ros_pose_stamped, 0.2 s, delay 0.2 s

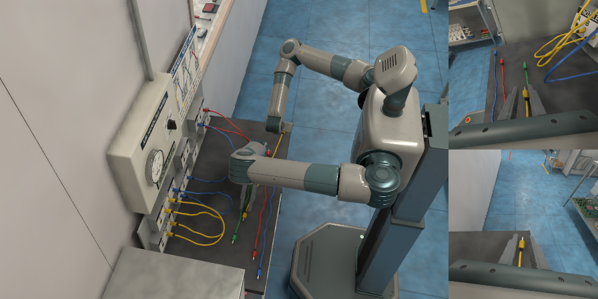R 421 -396 60, -12 -70 -70, -99 17 0, 30. L 513 116 60, 5 71 -70, 100 -8 0, 26. Base. Camera 325 1038 1515, 18 -63 -75, -97 -23 -4
right_pose: {position: {x: 0.4210, y: -0.3961, z: 0.0600}, orientation: {x: 0.594, y: -0.706, z: 0.248, w: 0.296}}
right_gripper: {position: 0.0295}
left_pose: {position: {x: 0.5133, y: 0.1161, z: 0.0601}, orientation: {x: -0.679, y: -0.626, z: -0.282, w: 0.262}}
left_gripper: {position: 0.0255}
base: {forward: 0.0000, left: 0.0000, turn_left: 0.000}

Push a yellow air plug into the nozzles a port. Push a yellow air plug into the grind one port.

right_pose: {position: {x: 0.4204, y: -0.3951, z: 0.0206}, orientation: {x: 0.586, y: -0.714, z: 0.240, w: 0.298}}
left_pose: {position: {x: 0.5128, y: 0.1177, z: 0.0264}, orientation: {x: -0.675, y: -0.629, z: -0.283, w: 0.261}}
